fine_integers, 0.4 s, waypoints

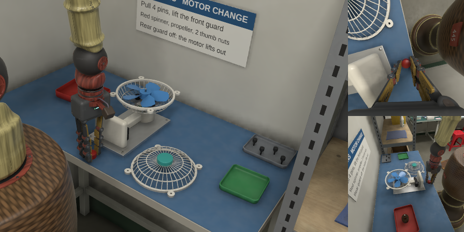R 343 74 824, 0 0 -100, -100 2 0, 26. Base. Camera -216 -705 1565, 63 56 -54, 70 -71 9
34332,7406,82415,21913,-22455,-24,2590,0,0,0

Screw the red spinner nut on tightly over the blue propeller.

35000,7582,93666,21921,-22465,-22,48,9,-4,2
